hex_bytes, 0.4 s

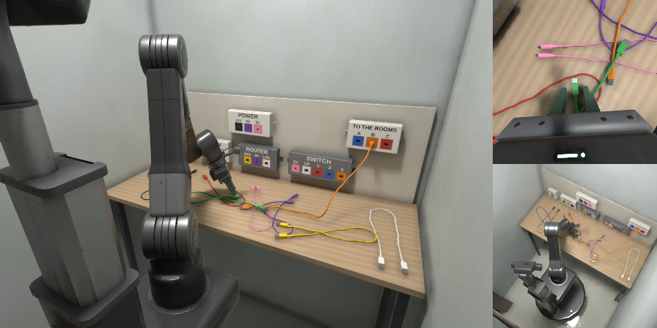R -63 514 949, 40 91 8, 19 1 -98, 30. Base. Camera 555, -1 39 92, 100 2 0

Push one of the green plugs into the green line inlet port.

7B98078F97FC7DC804BA5800800800
